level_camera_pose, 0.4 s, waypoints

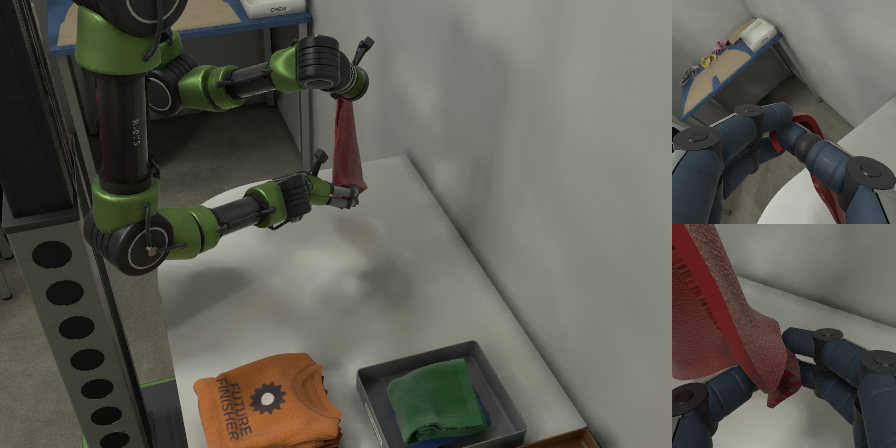R 33 960 1217, 72 48 50, 64 -19 -75, 0, tips 0 -5 141, 12 7 144, -12 6 144. L 14 722 1316, -7 36 93, 80 58 -16, 0, tips 0 2 145, 12 -3 146, -12 -5 146. Base. Camera 1152, 0 65 76, 100 0 0
R508740554572548550564481425000t500500500i500500500m500500500 L503681579493536593580558484000t500500500i500500500m500500500 B500500500

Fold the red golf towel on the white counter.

R510738548571551548567471431000t500521487i500483491m500483491 L502682580501556583575554462000t500471480i500523486m500524486
